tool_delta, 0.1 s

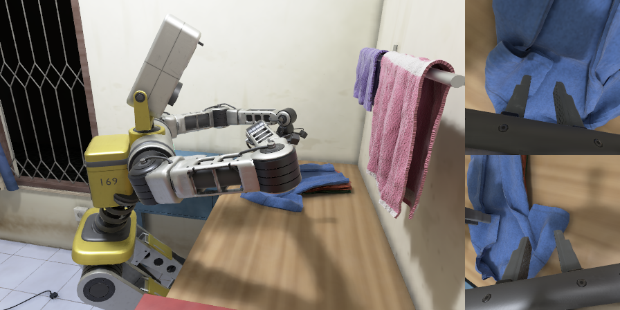R 168 430 942, 44 81 39, 32 26 -91, 33. L 198 491 1140, -1 100 2, 19 2 -98, 33. Base. Camera 563, 0 36 93, 100 -1 0

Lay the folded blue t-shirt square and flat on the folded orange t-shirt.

R500500500 L502502517502500513500 B500500500
